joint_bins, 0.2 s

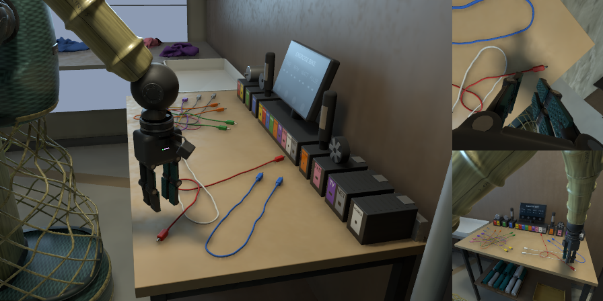R joints 160 48 -25 108 -50 -40 55, 537 -676 77, 0 0 -100, -86 -52 0, 30. Torso joints 660. Base. Camera 564 -1401 523, 13 89 -43, 99 -13 2

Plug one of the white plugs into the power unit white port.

128 129 138 137 115 125 83 72 128 128 128 128
